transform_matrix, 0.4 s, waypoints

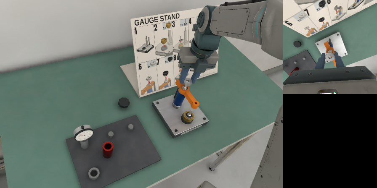R 388 -319 1032, 0 -1 -100, -72 -69 0, 30. Base. Camera 280 222 1537, 28 -58 -77, -80 -58 15
matrix: 0.694 -0.720 0.003 0.388 -0.720 -0.694 -0.007 -0.319 0.007 0.003 -1.000 1.032; gripper: 0.030
base: 0.000 0.000 0.000

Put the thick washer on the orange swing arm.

matrix: 0.690 -0.724 0.006 0.387 -0.724 -0.690 -0.004 -0.319 0.007 -0.001 -1.000 1.025; gripper: 0.020
